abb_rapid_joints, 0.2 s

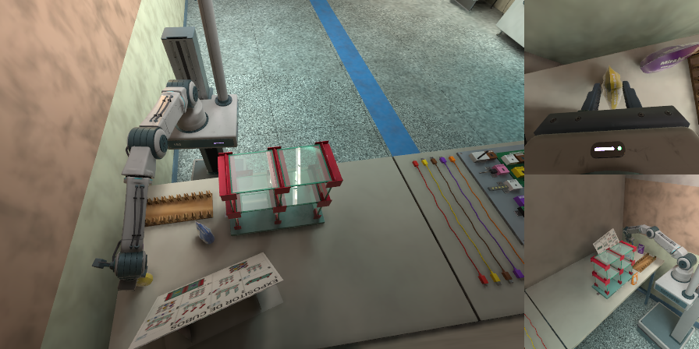R joints 3 67 -1 46 -27 68 99, 758 -135 947, -1 -43 -90, -100 3 0, 40. Torso joints 595. Base. Camera 907 322 1825, -53 1 -85, 4 100 -1
MoveAbsJ [3.1,67.5,-0.6,46.3,-26.8,67.7,99.1], vmax, fine, tool0;
g_MoveTo 39.6;
Set_torso [594.6];
Set_base [0.0,0.0,0.0];

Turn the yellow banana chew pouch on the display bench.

MoveAbsJ [3.1,67.7,-0.6,46.0,-26.8,67.8,99.1], vmax, fine, tool0;
g_MoveTo 36.6;
